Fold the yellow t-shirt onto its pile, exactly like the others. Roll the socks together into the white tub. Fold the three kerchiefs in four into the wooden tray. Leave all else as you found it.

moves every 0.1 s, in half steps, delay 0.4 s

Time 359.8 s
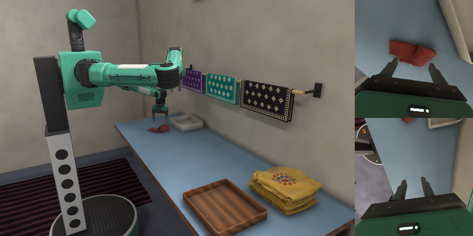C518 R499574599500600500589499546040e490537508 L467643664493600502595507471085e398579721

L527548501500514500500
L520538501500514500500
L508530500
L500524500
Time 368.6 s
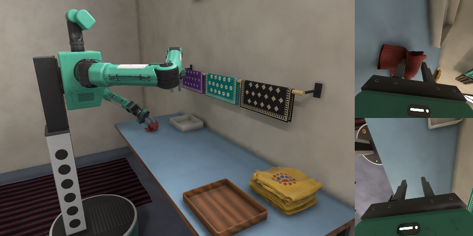C518 R499574599500600500589499546040e490537508 L455650671577559474556419481042e338594734

L494498500
hold
hold
hold
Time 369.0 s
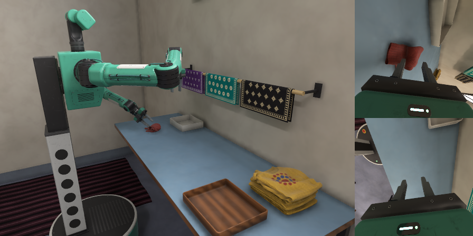C518 R499574599500600500589499546040e490537509 L451648672577559474556419481046e333592736

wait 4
L500484500505500514508
L500472500509500529515
L502466500513500536500
L500472498513500536507
L500476498513500536500
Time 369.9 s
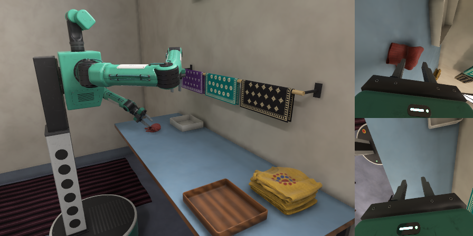C518 R499574599500600500589499546040e490537509 L450648673576559474556419481046e332591736

L500484498513500536505
L502492499512500534500e575480499
L505496497510500532504
L507498498510500532500
